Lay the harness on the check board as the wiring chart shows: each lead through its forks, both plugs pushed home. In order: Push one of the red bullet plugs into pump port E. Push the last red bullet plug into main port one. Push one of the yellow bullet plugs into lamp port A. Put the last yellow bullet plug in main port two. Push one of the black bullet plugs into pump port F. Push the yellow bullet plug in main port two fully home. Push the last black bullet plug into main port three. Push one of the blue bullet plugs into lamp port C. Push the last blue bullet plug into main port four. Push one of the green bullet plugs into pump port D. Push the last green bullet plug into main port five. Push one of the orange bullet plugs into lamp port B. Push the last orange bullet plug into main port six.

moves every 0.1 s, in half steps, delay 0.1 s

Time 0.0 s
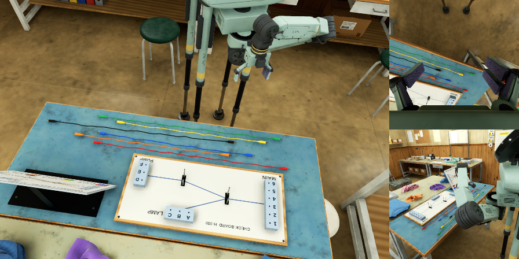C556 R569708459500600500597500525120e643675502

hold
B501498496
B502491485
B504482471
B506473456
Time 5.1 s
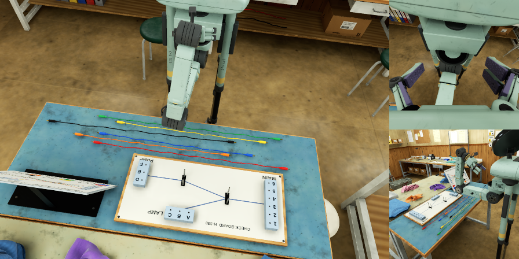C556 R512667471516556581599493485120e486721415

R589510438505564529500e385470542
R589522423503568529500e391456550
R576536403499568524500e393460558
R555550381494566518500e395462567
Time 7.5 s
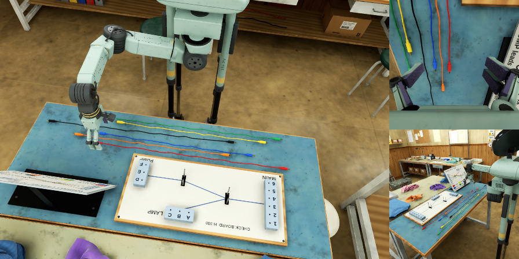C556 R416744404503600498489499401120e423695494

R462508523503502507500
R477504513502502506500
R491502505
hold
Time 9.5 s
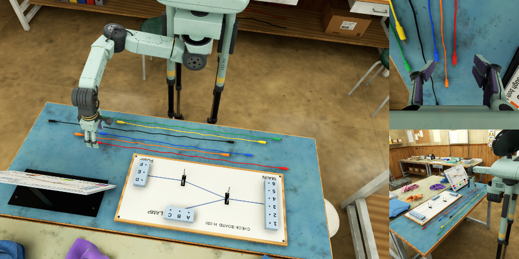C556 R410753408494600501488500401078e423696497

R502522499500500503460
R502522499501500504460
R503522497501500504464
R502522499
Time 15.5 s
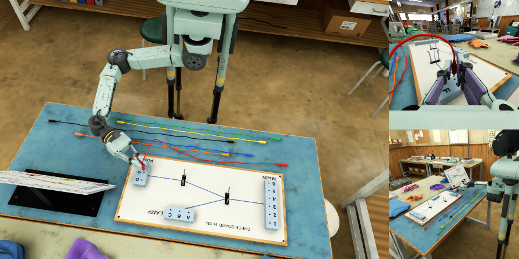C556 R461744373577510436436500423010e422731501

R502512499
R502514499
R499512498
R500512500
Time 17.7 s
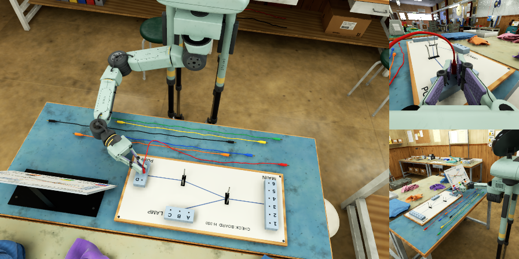C556 R461750372576510436436500423010e422734500

R500500500
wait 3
R500500500500500500510
R500500500500500500506
hold
hold
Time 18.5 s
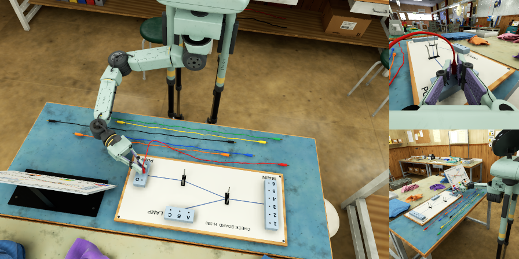C556 R461750372576510436436500423017e422734500

R495496504
R483484517504502502500
R468462531510506502500
R462430533514518499500
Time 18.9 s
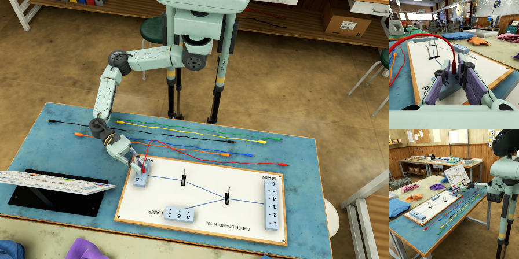C556 R458748374576512436435501424017e422730504

R470408524519528492500
R497396503520538484500
R533402481517540476500e505412535
R568422466513540469500e505428509
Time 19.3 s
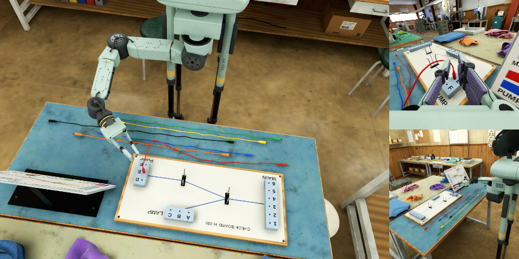C556 R455729377561516422421516441017e422711515

R590448458512538467500
R607474454512534467500
R615494458512530467500
R622508463516528469500
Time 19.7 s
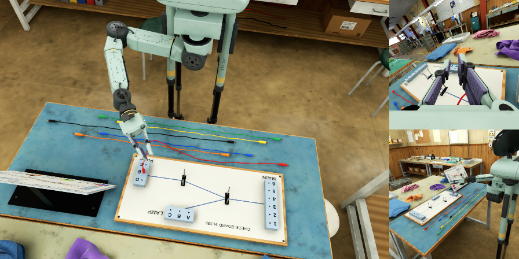C556 R474719368542512410415540465017e422702507

R624516469520528468500
R624522475524526470500e514474381
R623524480527526470500e525476369
R621524487531526472500
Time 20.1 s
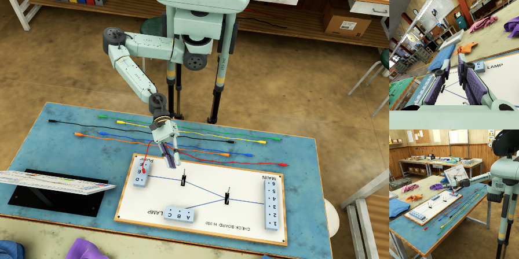C556 R500722362528519406422562490017e425696483

R621522494533526471500
R622522501536526471500
R617522508540526473533
R615520515541524474500
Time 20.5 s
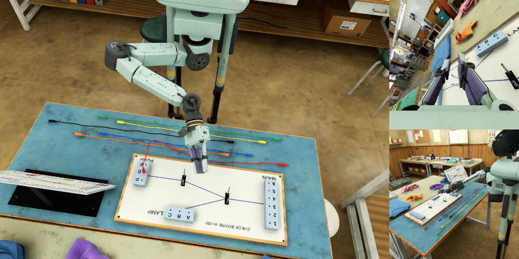C556 R522727361517534408436575516017e434691461

R614520521541524477500e596472393
R615520525544524478500e603486398
R614518529546524481500e604520400
R610520534547524482500e606532409
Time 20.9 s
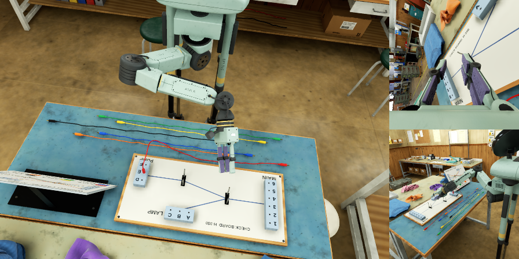C556 R549731366509561421458574553042e459688433

R611520539547524485500e613516424
R608514541547526488500e620502439
R609512543548526489500e623502449
R608512544548526489500
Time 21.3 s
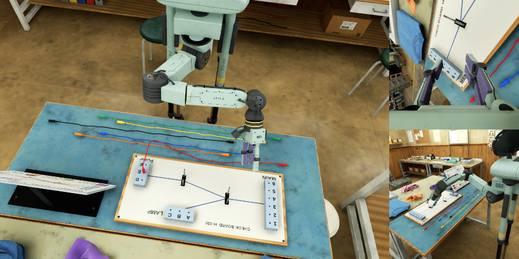C556 R570734373505581442475557578050e477690421

R606512545548526492500e623504470
R605512546546526493500e619502481
R601512545543526493500e615512486
R590514541539524494500e601524491
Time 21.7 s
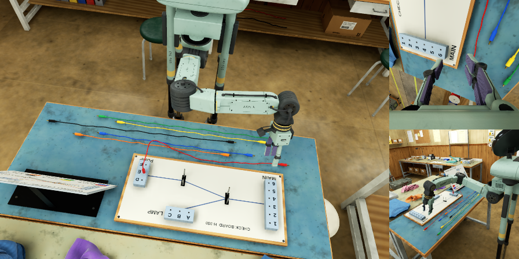C556 R595737384502597477497523597050e509692414

R576518534533520496500e580526497
R553526524523514497500
R533530515514510499500
R511524504
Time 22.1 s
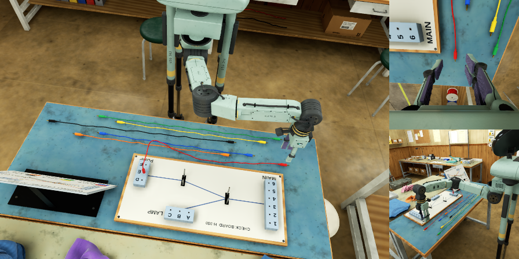C556 R609742390502600499511501599050e522698414

R500512500
R496506498
hold
hold
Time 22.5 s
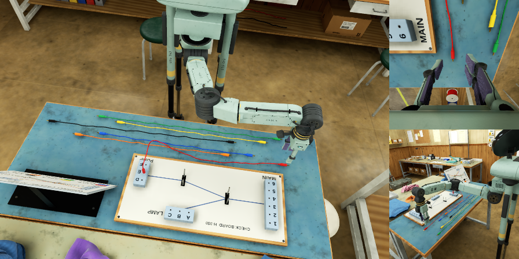C556 R610744390502600500512500599050e522699413

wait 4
R498500501
hold
hold
R499504498500500500469
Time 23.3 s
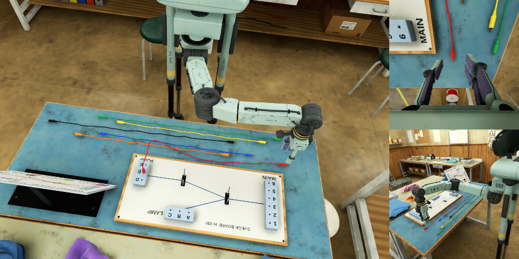C556 R609744390502600500512500599050e522699413

R494528499499498496500
R492554499500498490500
R489566499500500487500e457536491
R493568501498500488500
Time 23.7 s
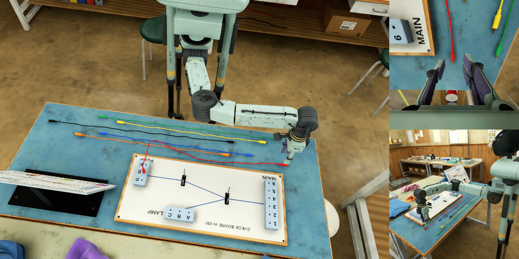C556 R608752390507600499511500599032e516704412

R496554501
R498536501
R500518500
hold
